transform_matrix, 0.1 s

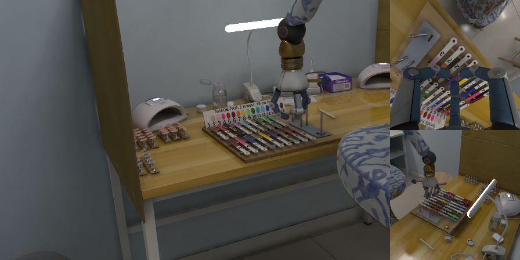R 422 141 75, -1 -1 -100, -35 94 -1, 20, tips 0 -18 132, 16 9 132, -16 9 132. Base. Camera -647 690 477, 92 -22 -33, -26 -96 -8
matrix: -0.936 -0.353 -0.007 0.422 -0.353 0.936 -0.011 0.141 0.010 -0.007 -1.000 0.075; gripper: 0.020; thumb: 0.000 -0.018 0.132; index: 0.016 0.009 0.132; middle: -0.016 0.009 0.132
base: 0.000 0.000 0.000

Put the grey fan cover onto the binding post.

matrix: -0.972 -0.236 -0.008 0.420 -0.236 0.972 -0.010 0.192 0.011 -0.007 -1.000 0.056
